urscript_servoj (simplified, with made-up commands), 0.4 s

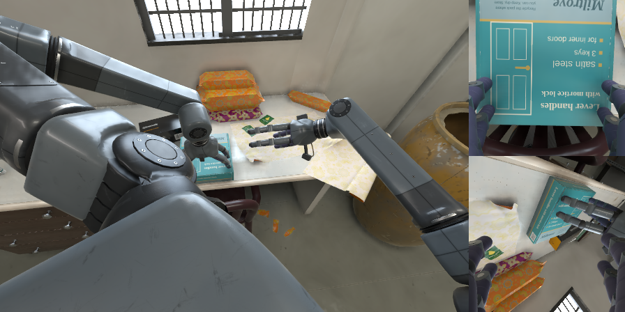R joints 69 -6 -78 71 111 -61 -105, 475 403 933, -45 70 -56, -81 -5 58, 151, tips 22 -87 176, 22 87 176, -22 87 176, -22 -87 176. L joints 48 132 -84 137 -106 49 -11, 265 507 838, 11 21 -97, 88 -47 0, 151, tips 22 88 176, 22 -88 176, -22 -89 175, -22 88 176. Torso joints 613. Camera 94 63 1430, 37 53 -77, 82 -57 0
right: servoj([1.2033, -0.0964, -1.3682, 1.2409, 1.9455, -1.0656, -1.8272])
right: rq_move(0)
right: set_thumb([0.022, -0.087, 0.176])
right: set_index([0.022, 0.087, 0.176])
right: set_middle([-0.022, 0.087, 0.176])
right: set_ring([-0.022, -0.087, 0.176])
left: servoj([0.8405, 2.3071, -1.4581, 2.3852, -1.8581, 0.8483, -0.1965])
left: rq_move(0)
left: set_thumb([0.022, 0.088, 0.176])
left: set_index([0.022, -0.088, 0.176])
left: set_middle([-0.022, -0.089, 0.175])
left: set_ring([-0.022, 0.088, 0.176])
set_torso([0.613])

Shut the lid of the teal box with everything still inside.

right: servoj([1.2014, -0.0987, -1.3726, 1.2485, 1.9409, -1.0582, -1.8189])
left: servoj([0.8405, 2.3215, -1.4523, 2.3853, -1.8424, 0.8479, -0.2135])
left: set_middle([-0.022, -0.086, 0.176])
left: set_ring([-0.022, 0.087, 0.176])
